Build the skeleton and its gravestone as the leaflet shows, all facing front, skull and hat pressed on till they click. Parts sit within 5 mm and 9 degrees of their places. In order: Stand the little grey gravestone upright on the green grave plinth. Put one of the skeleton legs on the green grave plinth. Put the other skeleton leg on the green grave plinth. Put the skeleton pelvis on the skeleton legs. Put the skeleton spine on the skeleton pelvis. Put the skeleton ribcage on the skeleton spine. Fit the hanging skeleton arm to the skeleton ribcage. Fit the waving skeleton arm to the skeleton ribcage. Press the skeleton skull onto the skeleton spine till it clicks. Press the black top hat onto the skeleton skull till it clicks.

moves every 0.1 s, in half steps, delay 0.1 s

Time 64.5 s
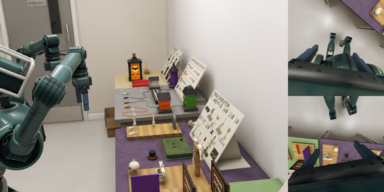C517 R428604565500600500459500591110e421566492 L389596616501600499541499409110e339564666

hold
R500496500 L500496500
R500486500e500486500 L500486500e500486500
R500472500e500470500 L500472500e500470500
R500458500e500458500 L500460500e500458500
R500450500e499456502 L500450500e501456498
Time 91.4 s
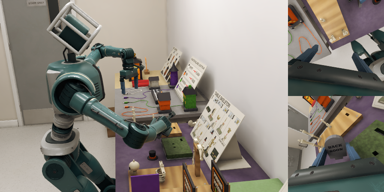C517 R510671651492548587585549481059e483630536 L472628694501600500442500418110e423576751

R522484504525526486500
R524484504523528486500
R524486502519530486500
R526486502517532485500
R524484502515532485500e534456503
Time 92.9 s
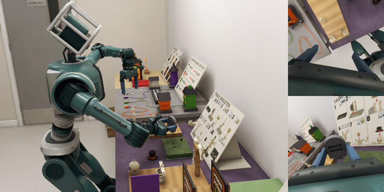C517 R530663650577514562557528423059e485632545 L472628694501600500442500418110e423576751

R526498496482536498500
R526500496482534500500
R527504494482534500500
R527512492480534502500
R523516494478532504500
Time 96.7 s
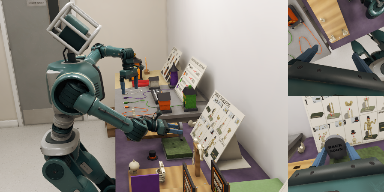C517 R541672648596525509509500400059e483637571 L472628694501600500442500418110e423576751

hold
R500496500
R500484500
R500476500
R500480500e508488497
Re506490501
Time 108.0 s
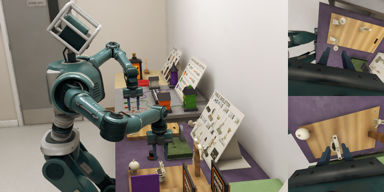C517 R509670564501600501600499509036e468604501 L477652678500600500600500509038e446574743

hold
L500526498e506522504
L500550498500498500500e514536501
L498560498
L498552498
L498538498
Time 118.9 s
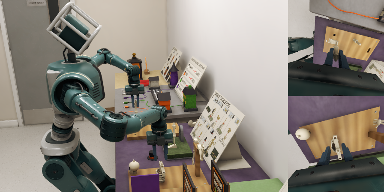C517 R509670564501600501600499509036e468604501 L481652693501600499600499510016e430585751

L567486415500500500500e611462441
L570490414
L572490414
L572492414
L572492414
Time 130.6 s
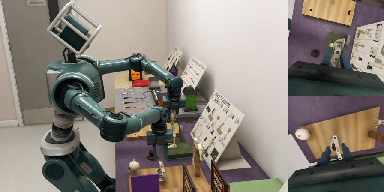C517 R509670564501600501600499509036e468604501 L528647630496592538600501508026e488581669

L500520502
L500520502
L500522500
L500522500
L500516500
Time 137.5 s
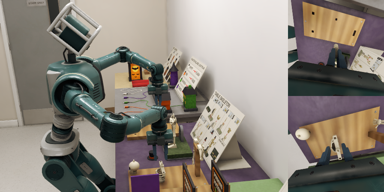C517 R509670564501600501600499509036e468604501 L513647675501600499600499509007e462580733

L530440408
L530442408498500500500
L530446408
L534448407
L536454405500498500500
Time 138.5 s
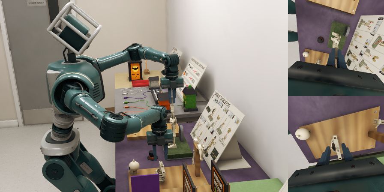C517 R509670564501600501600499509036e468604501 L529629631499600499599501510007e484572693

L500512498
L500504500
hold
hold
hold
L500508502
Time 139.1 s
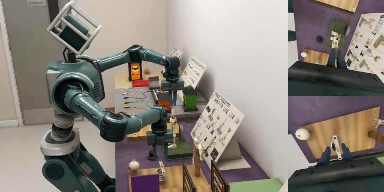C517 R509670564501600501600499509036e468604501 L529631630500600499599500510007e485573691

L500516502500502500500
L500522500
L500520500
L500522500
L500524500
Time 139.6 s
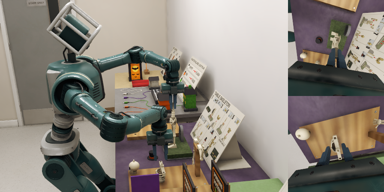C517 R509670564501600501600499509036e468604501 L529635631500600499600500509007e485575692

L500520500
L500512500e500498498
hold
hold
hold
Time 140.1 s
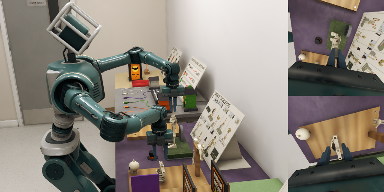C517 R509670564501600501600499509036e468604501 L529639631500600499600500510007e485576692

L500502500500500500518
hold
hold
hold
hold
hold
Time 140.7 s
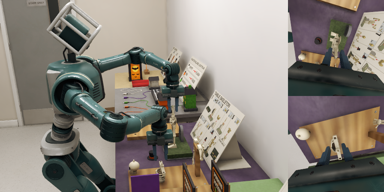C517 R509670564501600501600499509036e468604501 L529639631500600499600500510025e485576692

L500470500
L498442504
L486434523
L470446544
L458460565
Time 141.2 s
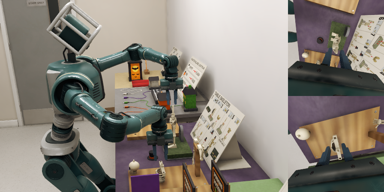C517 R509670564501600501600499509036e468604501 L527629634500600499600500509025e484572694

L449474582
L442484589
L440488589
L442490589
L442492589e435498583
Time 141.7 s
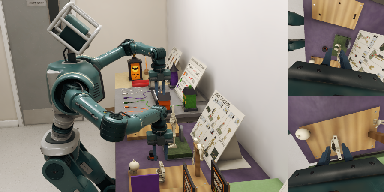C517 R509670564501600501600499509036e468604501 L513623655501600498600499509025e473568716

L442494591
L440498591
L440502591
L442504589
L444512588
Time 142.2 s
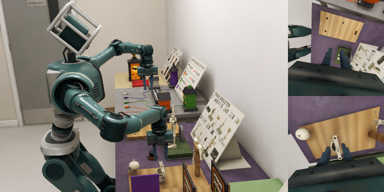C517 R509670564501600501600499509036e468604501 L497622679501600499600499510025e454570737

L447522582
L459528559
L475526536
L491516515
hold
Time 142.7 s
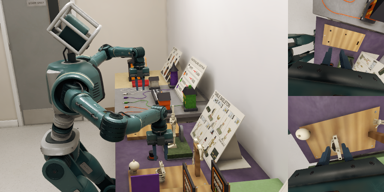C517 R509670564501600501600499509036e468604501 L487627695501600499600499510025e435579749

L500500500
hold
R500504500
R502526498
R502550496
R502548498
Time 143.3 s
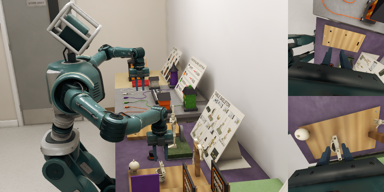C517 R509672564501600501600499509036e468605501 L487627695500600499600500510025e435579749

R500530500
R500512500500500500500
hold
hold
R500500500500500500464
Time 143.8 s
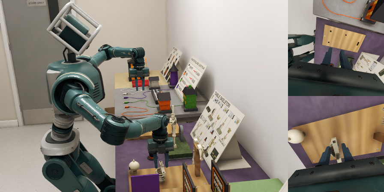C517 R509679564501600501600499509036e468607502 L487627695500600499600500510025e435579749

hold
hold
hold
hold
hold
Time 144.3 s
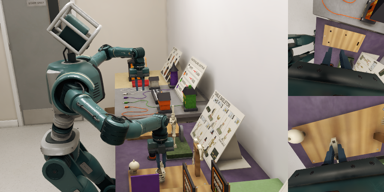C517 R509679564501600501600499509013e468608502 L487627695500600499600500510025e435579749

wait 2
R500476500
R502452500
R502440502
R503440508
R508434529
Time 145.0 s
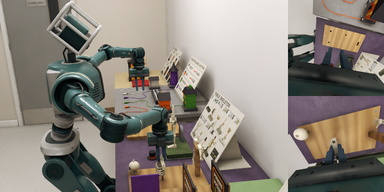C517 R509670564501600501600499509013e468605501 L487627695500600499600500510025e435579749

R512426549
R518422568
R521424580
R523426586e564470568
R523426586 Le498494500
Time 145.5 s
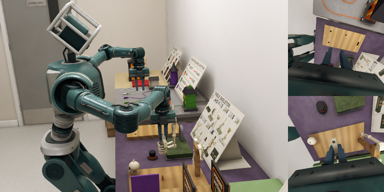C517 R513650580500600501600500509013e478600510 L487628695500600499600500510025e435579749

R521426586
R521426586
R521426584500500502500
R523424584
R523424586e527438585
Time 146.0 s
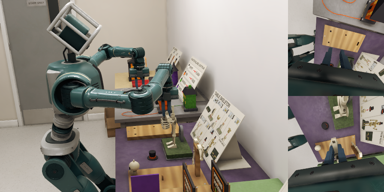C517 R519630602499600500600501510013e492591530 L487627695500600499600500509025e434578749

R523424586e519432586
R523428586e510432589
R525436588e504438597
R527454589
R525476582
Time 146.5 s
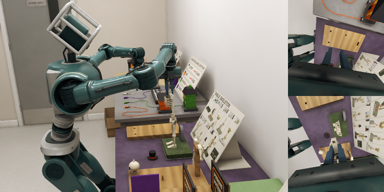C517 R525612625499600500600501510013e497575555 L487627695500600499600500510025e434578749

R519504560
R511522533
R507522513
R504512502
R500504500
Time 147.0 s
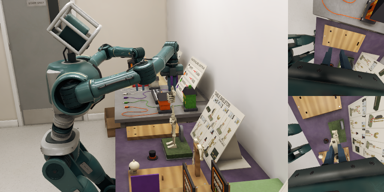C517 R528613637499600500600501510013e496574570 L487628695500600499600500509025e434578749

hold
hold
hold
R500508500
R500518500
R500524500
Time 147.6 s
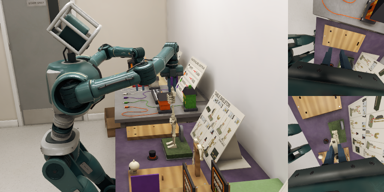C517 R528615637499600500600501510013e496574570 L487627695500600499600500510025e434578749

R500524500
R498532500
R498540500
R500542500
R500540500
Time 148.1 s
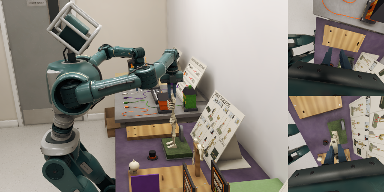C517 R528623637499600500600501510013e497578569 L487627695500600499600500510025e434578749

R500528500
R500516500
hold
hold
hold
R500502500500500500518
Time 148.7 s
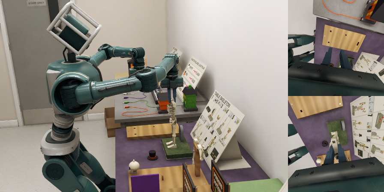C517 R528628637500600500600500510013e498581568 L487627695500600499600500510025e434578749

hold
hold
hold
hold
hold
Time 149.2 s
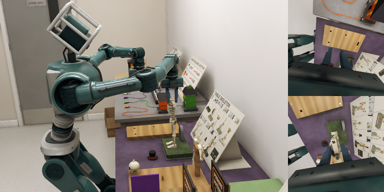C517 R528628637500600500600500510031e498581568 L487627695500600499600500510025e434578749

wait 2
R500468496
R503440486500500500505
R510440459
R516464429
R522494406
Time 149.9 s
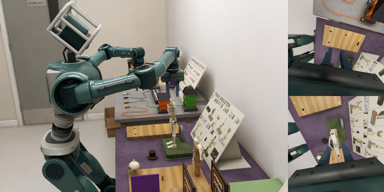C517 R529619631500600500600500510036e497577565 L487628695500600499600500510025e434578749

R525518396498500500500
R527536394
R529544396
R533550398496500500500
R534552403
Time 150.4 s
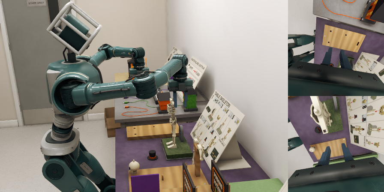C517 R536625604500600500600500510036e496581544 L487627695500600499600500510025e434578749

R534556405
R534558405
R534560409498500500500
R531558420
R523554442498500500500
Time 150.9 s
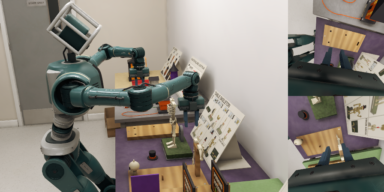C517 R546640579500600498600500510036e491588529 L487627695500600499600500510025e434578749

R513548465
R505530484
R502512496
R500502500
hold
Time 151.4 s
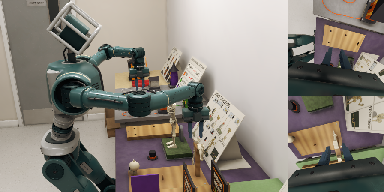C517 R549649573500600497600500510036e490592526 L487627695500600499600500510025e434578749

hold
R500516500
R500530500
R500530500
R502516500
R500506500
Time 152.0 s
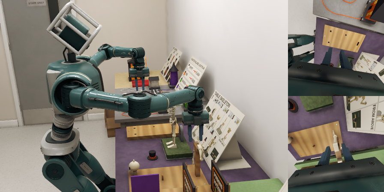C517 R548653573500600497600500509036e490595526 L487628695500600499600500510025e434578749

hold
R500502500500502500464
hold
R500500500
hold
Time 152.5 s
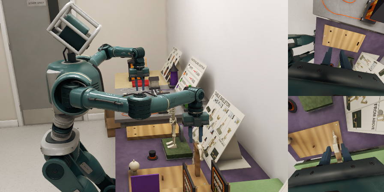C517 R549654573500600497600500509027e490595527 L487627695500600499600500509025e434578749

hold
hold
hold
hold
R500478500
R498456504
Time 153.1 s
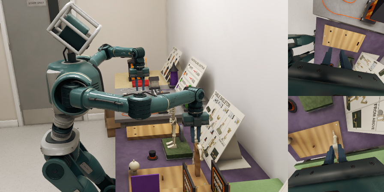C517 R549654573500600497600500509013e490595527 L487628695500600499600500510025e434578749

R486450523
R474458546
R474464572e514478529
R480464593e520478548
R487462603e526476568
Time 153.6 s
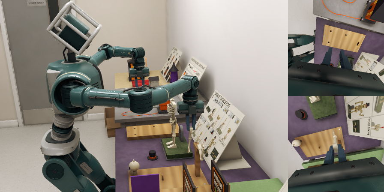C517 R544642584500600497600500509013e491590529 L487627695500600499600500509025e434578749

R493458604502498500500
R501456602
R503454603502500500500
R505454603
R503452603502500500500
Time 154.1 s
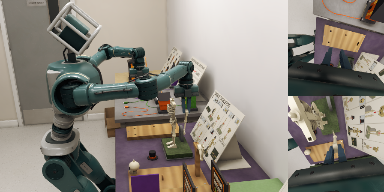C517 R543631611500600498600500509013e497584550 L487627695500600499600500510025e434578749

R499452602
R493450600
R482452597
R466456589502500500500
R446470566
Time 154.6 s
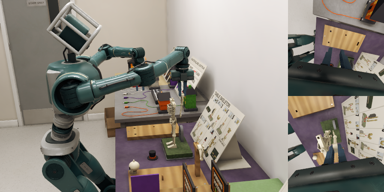C517 R540619637499600499600501509013e496577577 L487628695500600499600500510025e434578749

R434484539
R444502515
R464514503
R484516499
hold
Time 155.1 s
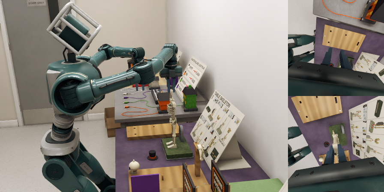C517 R527617645500600499600501509013e495576578 L487628695500600499600500509025e434578749

hold
R500502500
hold
hold
R500506500
R500512500502498498500
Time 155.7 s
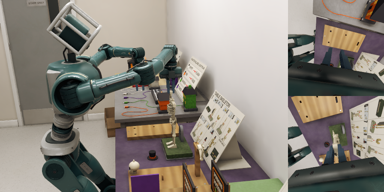C517 R527618645499600499600501509013e495576578 L487628695500600499600500510025e434578749

R500518500
R500518498
R498520500
R500520500
R500516500
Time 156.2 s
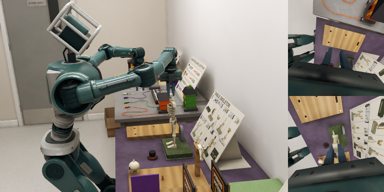C517 R527622645500600500599500510013e496579576 L487627695500600499600500510025e434578749

R500510500
R500506500
R500502500
hold
hold
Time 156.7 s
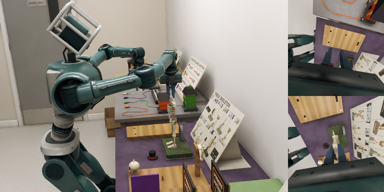C517 R527625645500600500599500510013e496580576 L487627695500600499600500510025e434578749

R500500500500500500518
hold
hold
hold
hold
